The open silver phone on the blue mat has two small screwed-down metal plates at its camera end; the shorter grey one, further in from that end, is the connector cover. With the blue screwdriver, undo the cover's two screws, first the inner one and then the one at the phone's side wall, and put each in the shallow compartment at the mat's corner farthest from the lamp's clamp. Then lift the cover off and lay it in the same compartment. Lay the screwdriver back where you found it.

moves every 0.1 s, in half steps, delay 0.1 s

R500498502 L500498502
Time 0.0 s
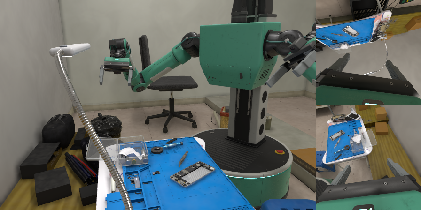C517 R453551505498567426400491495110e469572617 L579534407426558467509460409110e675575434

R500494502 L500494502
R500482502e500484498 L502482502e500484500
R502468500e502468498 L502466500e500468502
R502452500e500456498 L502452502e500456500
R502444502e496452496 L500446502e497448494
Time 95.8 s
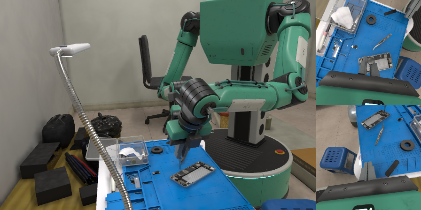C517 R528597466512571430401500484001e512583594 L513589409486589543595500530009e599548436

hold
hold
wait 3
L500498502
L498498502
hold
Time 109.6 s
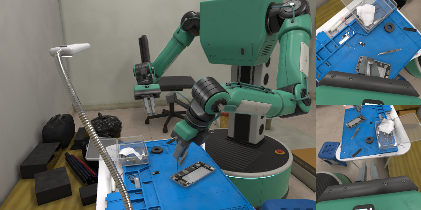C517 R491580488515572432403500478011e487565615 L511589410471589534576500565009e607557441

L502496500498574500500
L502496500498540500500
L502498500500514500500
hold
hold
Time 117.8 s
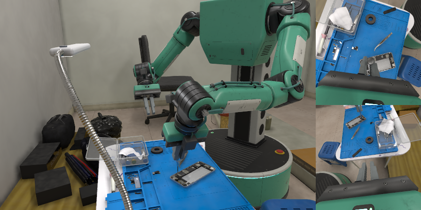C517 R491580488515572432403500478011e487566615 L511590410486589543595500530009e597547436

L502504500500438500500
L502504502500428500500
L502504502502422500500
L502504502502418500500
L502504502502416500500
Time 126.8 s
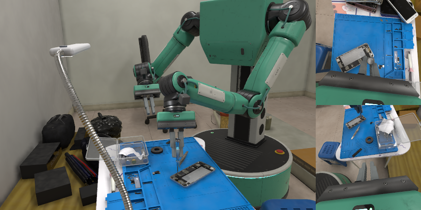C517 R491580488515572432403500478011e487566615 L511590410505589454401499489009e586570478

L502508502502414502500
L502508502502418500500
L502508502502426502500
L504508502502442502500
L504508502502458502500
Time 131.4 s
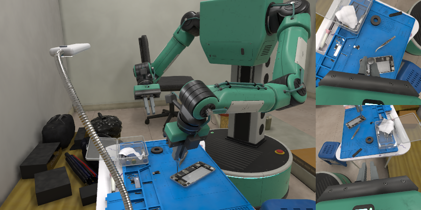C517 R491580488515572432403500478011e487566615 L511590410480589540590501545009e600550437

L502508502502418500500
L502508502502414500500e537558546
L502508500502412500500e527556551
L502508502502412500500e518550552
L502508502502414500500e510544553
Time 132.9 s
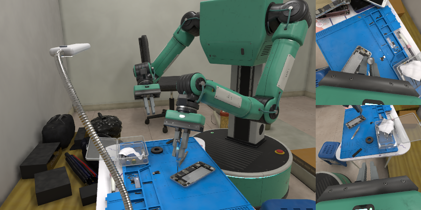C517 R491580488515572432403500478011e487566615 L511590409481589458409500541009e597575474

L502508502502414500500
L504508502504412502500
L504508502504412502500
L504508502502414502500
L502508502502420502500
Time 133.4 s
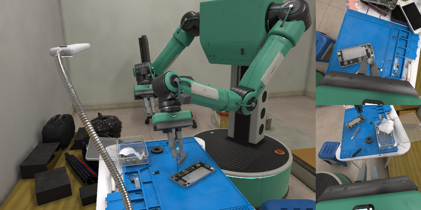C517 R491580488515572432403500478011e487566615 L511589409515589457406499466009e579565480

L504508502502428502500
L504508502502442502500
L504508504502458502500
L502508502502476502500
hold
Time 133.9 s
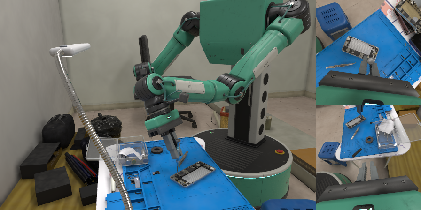C517 R491580488515572432403500478011e487566615 L511589409536589472439499420009e567553477

hold
L504508502
hold
hold
L502498502
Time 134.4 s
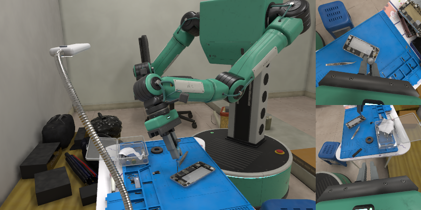C517 R491580488515572432403500478011e487566615 L511589410537589473443499418009e566552477

L502488500502504500500
L502486498500524500500
L502486498498552500500e533538505
L504494500498582500500e559562508
L502498498500604498500
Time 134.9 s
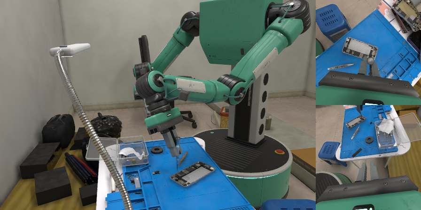C517 R490580488515572432403500478011e487566615 L511587409531589468429499430009e569556478

L502500500500616498500
L500500500498618498500
L500500500498618500500e591548470
L500500500500616500500
L502500500500616500500
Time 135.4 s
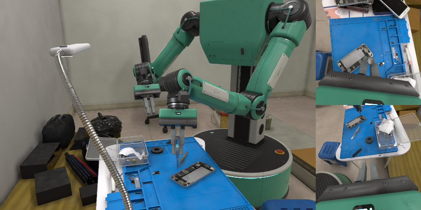C517 R491580488515572432403500478011e487565615 L511588410490589456402500522009e591572476

L500498500498618500500
L500498500498618500500
L502498500500618498500
L502500500500618498500
L502498498500618500500
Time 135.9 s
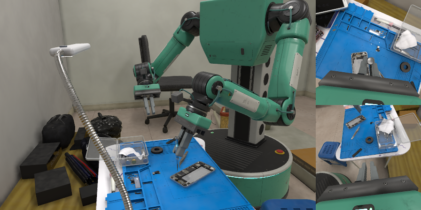C517 R491580488515572432403500478011e487565615 L511588410457589486471501596009e609573460

L502498498500616500500
L502498498500616498500e467432433
L502498500500618498500
L502498502500616500500
L502496500498596500500
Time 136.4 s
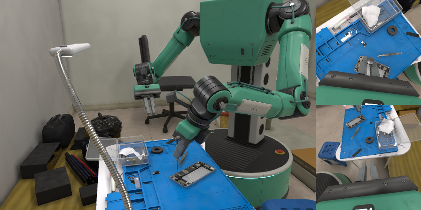C517 R491580488515572432403500478011e487566615 L511589410468589531569500573009e606558441

L502498500498572500500
L502498500498540500500
hold
hold
L502498502500500500500
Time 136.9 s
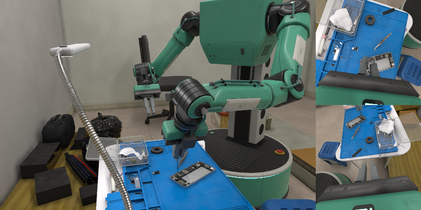C517 R491580488515572432403500478011e487565615 L511589410488589543596500527009e596546436

hold
L500500500
L500504500
L500504502
L502504502
L502506502
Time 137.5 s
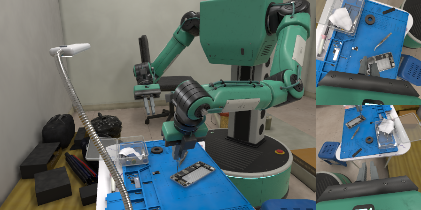C517 R491580488515572432403500478011e487565615 L511590410488589543596500526009e596546436

L502508502500498500500
L502508502500486500500
L502508502500470500500
L502508500500452500500
L502508500500436500500
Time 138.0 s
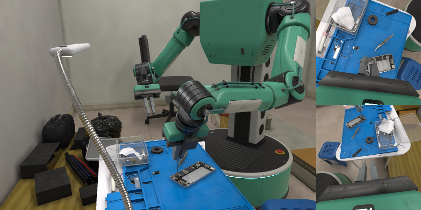C517 R491580488515572432403500478011e487565615 L511590410484589542593500536009e598548437

L502508502500424500500
L502508502502416500500
L502508502502414500500
L502508500502414500500e527554551
L502508502502414500500e516550557
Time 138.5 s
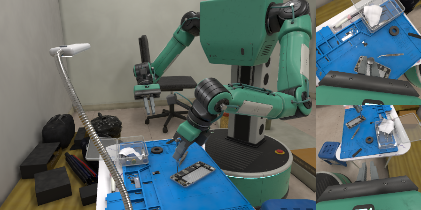C517 R491580488515572432403500478011e487565615 L511590410461589523552501586009e610562444

L502508502504414500500e506544556
L502508500502412500500e498538557
L502508500502412500500
L502508502502414500500
L502508500504414500500
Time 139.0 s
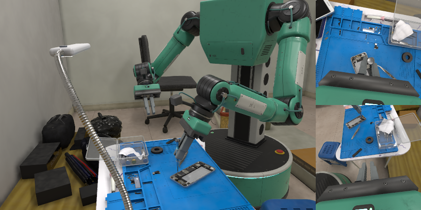C517 R491580488515572432403500478011e487565615 L511590410455589489478501597009e611572458

L502508500504412500500
L502508500502412500500
L502508502502414500500
L504508502502414500500
L504508500504412500500
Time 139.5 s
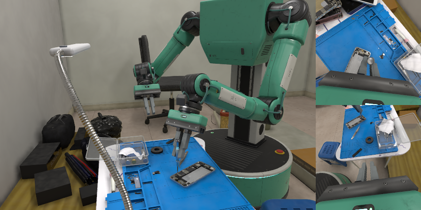C517 R491580488515572432403500478011e487565615 L511590410475589462416500555009e600575472

L504508502504412500500
L504508502502414500500
L504508502502414500500
L504508502502412502500
L502508502502414502500
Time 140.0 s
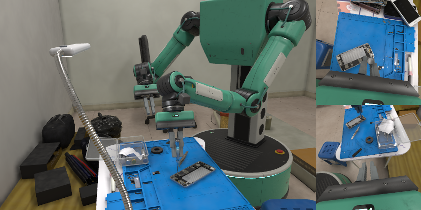C517 R491580488515572432403500478011e487565615 L511589409509589455402500481009e582568479

L504508502502420502500
L504508502502428502500
L504508502502442502500
L504508502502456502500
L504508502502476502500
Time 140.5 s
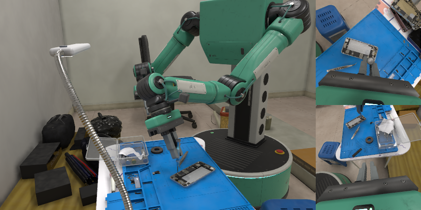C517 R491580488515572432403500478011e487565615 L511589409534589469434499425009e568554478

hold
hold
L502498500
L502488500502504500500
L502486498500524500500
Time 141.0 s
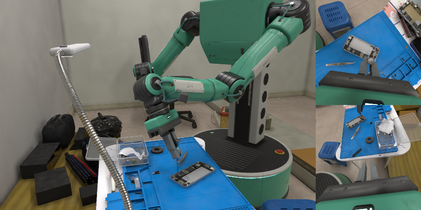C517 R491580488515572432403500478011e487565615 L511589410537589473442499418009e566552477

L502488498500552500500e533540507
L504494500500582500500e557564510
L502498500498604500500
L500500500498616500500
L500500500498618498500e591558483
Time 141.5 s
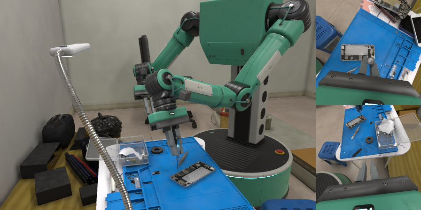C517 R491580488515572432403500478011e487566615 L511587409518589459408499460009e577564479

L500498498500616498500
L500500500500616498500
L500500500500618500500
L502500500500618500500
L502498500500618500500
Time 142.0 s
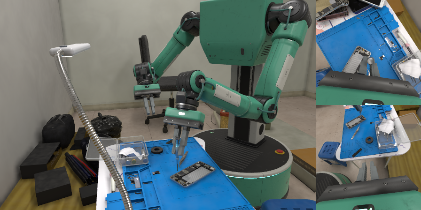C517 R491580488515572432403500478011e487566615 L511588410473589464420501560009e599575472

L500498500500618500500
L502500500500618500500
L502498498500618500500
L502498498500616500500
L502498498500616500500
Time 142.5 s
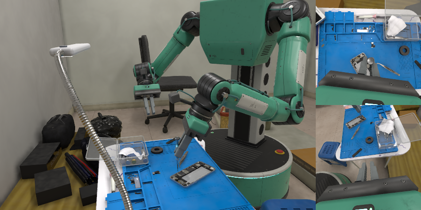C517 R491580488515572432403500478011e487566615 L511588410455589505513501599009e611569452

L502498500498618498500
L502496500498614500500
L502496500498596500500
L504498500500574500500
L502498500498542500500
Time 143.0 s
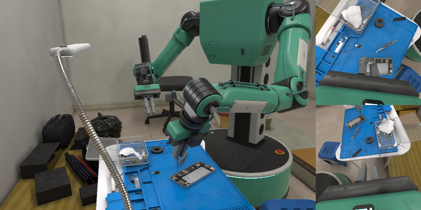C517 R491580488515572432403500478011e487566615 L511589410480589541590500543009e600550437

hold
hold
L502498502
hold
hold
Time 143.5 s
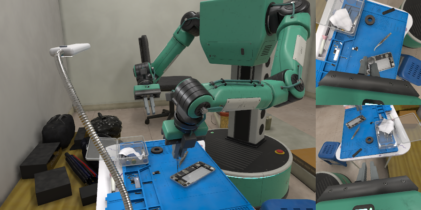C517 R491580488515572432403500478011e487566615 L511589410488589543597500526009e596546436

L502500500
L502504500
L502506502
L500504502
L500504502
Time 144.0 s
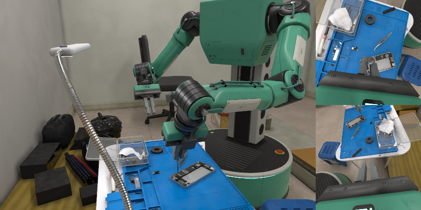C517 R491580488515572432403500478011e487566615 L511590410488589543596500526009e597546436

L502506502500498500500
L502506502500486500500
L502506502502470500500
L502506502502452500500
L502506502502436500500e537552526
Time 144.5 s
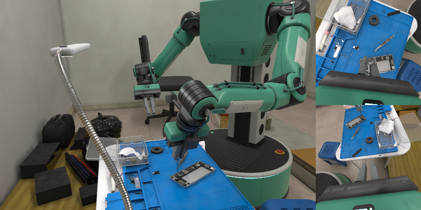C517 R491580488515572432403500478011e487566615 L511590410482589541592501540009e598548436

L502506502500424500500
L500508502502416500500
L500508500502414500500
L502508500502414500500
L502508502502414498500
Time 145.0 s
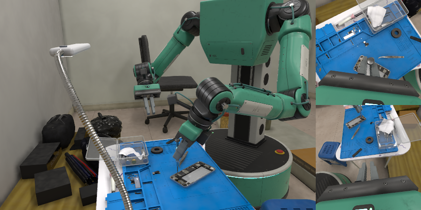C517 R491580488515572432403500478011e487565615 L511590410459589520545501589009e609562445

L502508502504414500500
L502508502502414500500e494540559
L502508500502412500500
L500506502502412500500
L502508500502414500500
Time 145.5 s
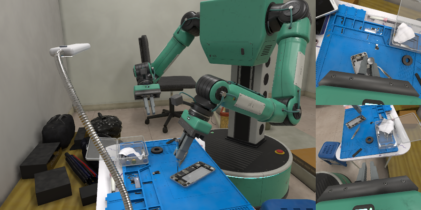C517 R491580488515572432403500478011e487566615 L511590410456589486470500595009e611573458

L502508500502414500500
L502506500504412500500
L502506502504412500500
L502506502502414500500
L504506502502414500500
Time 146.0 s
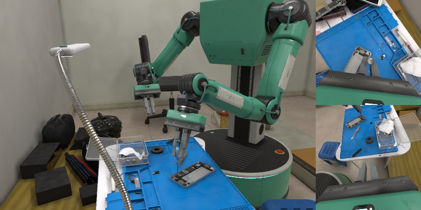C517 R491580488515572432403500478011e487566615 L511590409478589460412500548009e600575472

L504506502502412500500
L504506500502412500500
L502506502502414500500
L504506502502414502500
L504506502502414502500
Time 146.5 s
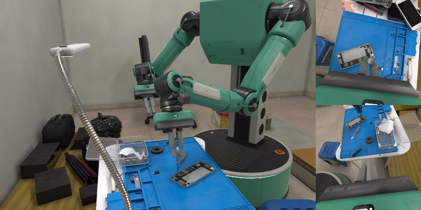C517 R491580488515572432403500478011e487566615 L511589409512589456403500474009e582568479

L504506502502418502500
L502506502502426502500
L502506502502442502500
L502506502502458502500
L502506502500476502500
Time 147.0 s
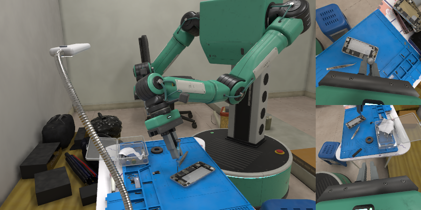C517 R491580488515572432403500478011e487566615 L511589409535589471437500422009e568554478

hold
hold
hold
L502496502
L502488500502504500500
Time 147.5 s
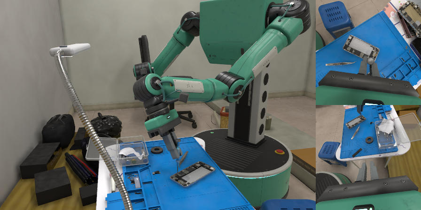C517 R491580488515572432403500478011e487566615 L511589409537589473443499418009e566552477

L502486498500526500500e516518498
L502488498500552500500
L504496500500582500500
L502496500500604500500
L502500500498616500500
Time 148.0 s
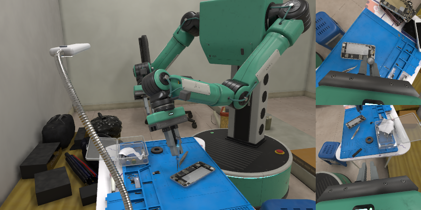C517 R491580488515572432403500478011e487566615 L511587409522589461413500450009e572560479

L500500500498618498500e591558483
L498500500498618498500
L500500500500618498500
L500500500500618500500
L500498500500616500500
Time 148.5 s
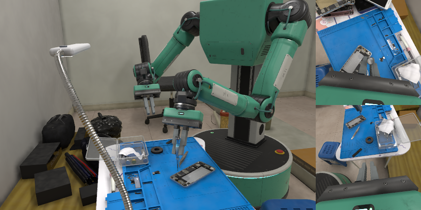C517 R491580488515572432403500478011e487565615 L511588410477589461414501551009e595574475

L500498500500616500500
L502498500500618500500
L502500500500618500500
L502498498500618500500
L502498498500618500500
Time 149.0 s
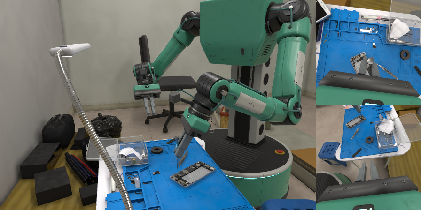C517 R491580488515572432403500478011e487565615 L511588411455589500502501600009e610571456

L504498498500618500500
L502498500500618498500
L502498500498614498500
L502496500498596500500
L502496500498572500500
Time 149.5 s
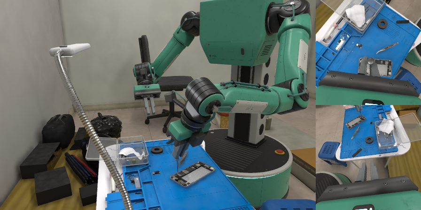C517 R491580488515572432403500478011e487565615 L511589410475589537582500557009e603553438

L502498500498540500500
hold
L502498502500502500500
hold
hold
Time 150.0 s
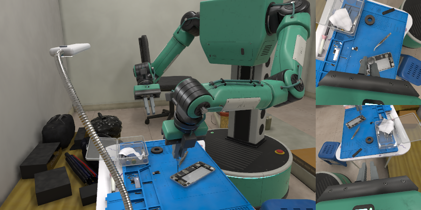C517 R491580488515572432403500478011e487565615 L511588410488589543597500526009e596545436

L502502500
L502504500
L502506502
L500504502
L500504502
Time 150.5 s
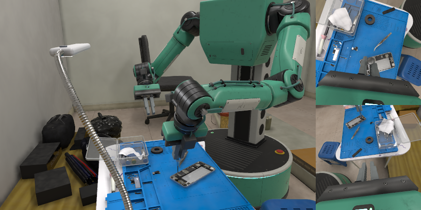C517 R491580488515572432403500478011e487565615 L511590410488589543596500526009e596546436

L502506502
L502506500500490502500
L502506500500478500500
L502506500500464500500
L502506500500452500500
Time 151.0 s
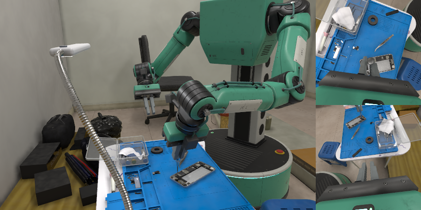C517 R491580488515572432403500478011e487565615 L511590410484589542593500536009e597547436

L502506500500444500500
L502506502500440500500e533548529
L502506502502442500500
L502504502502446500500
L502504502502456498500
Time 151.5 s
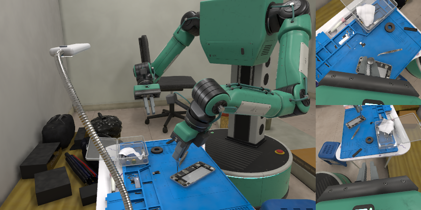C517 R491580488515572432403500478011e487565615 L511590410465589529566501576009e606558442

L502504502500468498500
L502504502500484500500
L502504502500494500500
hold
hold
